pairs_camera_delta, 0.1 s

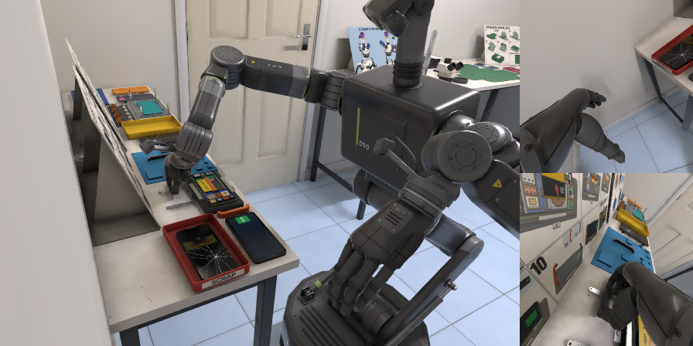R -241 47 993, -19 88 43, -40 -47 79, 6, tips 18 32 107, 18 62 108, 6 43 74, -10 40 66, -22 39 59. L 157 162 553, -5 87 49, 85 -21 47, 96, tips 15 12 123, 21 -106 124, 4 -106 125, -13 -107 122, -28 -104 102. Base. Camera 1341, 6 -87 -49

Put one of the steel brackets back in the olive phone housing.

R: position x=+0 y=+2 z=+1 grip=-1 thumb thumb_x=+0 thumb_y=+0 thumb_z=+0 index index_x=+0 index_y=-1 index_z=+0 middle middle_x=+0 middle_y=+0 middle_z=+0 ring ring_x=-1 ring_y=+0 ring_z=+0 little little_x=+0 little_y=+0 little_z=+0 | L: position x=+0 y=+0 z=+0 rotation rx=-0.1 ry=+0.0 rz=+0.0 | base forward=+0 left=+0 turn_left=+0.0
